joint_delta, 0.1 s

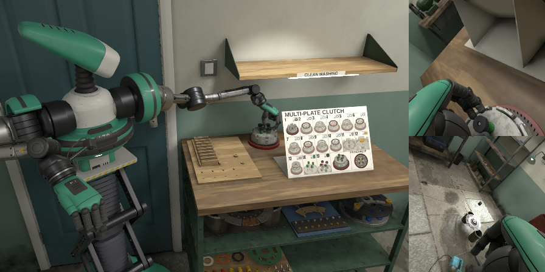R joints 112 71 -98 124 69 -63 48, 485 -202 278, 13 2 -99, 97 21 13, 5, tips 15 32 125, 16 61 126, 7 43 74, -10 40 66, -21 39 59. L joints -23 68 64 36 71 -62 -38, 169 875 102, -1 0 -100, -78 -63 0, 27, tips 15 -25 124, 25 -68 126, 5 -67 125, -10 -41 59, -22 -41 53. Torso joints 315. Base. Camera 1076 -389 801, -67 59 -44, 66 75 0

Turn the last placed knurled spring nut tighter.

R500500500500500500500501t500500500i501500500m500500500r500500500l500500500 L499499501502499500501501t500500500i499500499m501499500r500501505l501501503 B500500500
